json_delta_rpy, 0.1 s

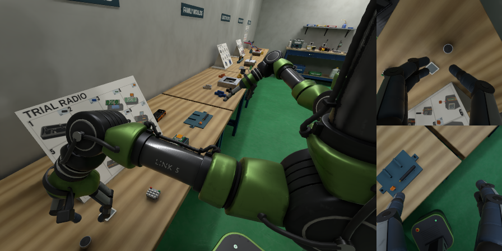R 452 -378 154, 43 -18 -88, -39 -92 0, 126, tips 0 -75 146, 12 74 147, -12 74 147. L 388 403 85, 0 -1 -100, 52 85 -1, 36, tips 0 27 146, 12 -26 147, -12 -26 147. Base. Camera 83 425 478, 56 -64 -52, -73 -68 6

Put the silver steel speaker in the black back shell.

{"left": {"position": {"x": -0.9, "y": 2.9, "z": -6.5}, "rotation": {"roll": 0.0, "pitch": 0.0, "yaw": 0.5}}}
